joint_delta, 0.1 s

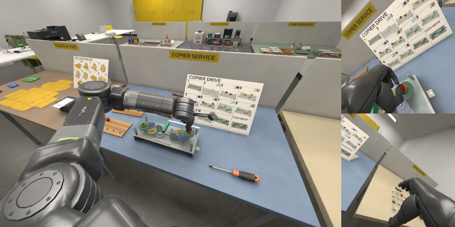R joints -31 64 47 131 58 -53 23, 405 -412 222, 42 2 -91, 91 4 42, 96, tips 15 -12 123, 21 106 124, 4 106 125, -13 107 122, -28 104 102. L joints 91 56 -97 118 48 -80 89, 483 251 121, 0 0 -100, -93 -36 0, 0, tips 18 -36 106, 19 -59 108, 6 -44 74, -10 -40 66, -21 -39 60. Torso joints 287. Base. Head 37 38. Camera 81 51 588, 60 47 -64, 60 -80 -3

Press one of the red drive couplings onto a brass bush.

Rt500500500r500500500 L496500498503496500505503t500503502i500500500m500500500r500500500l500499500 B500500500
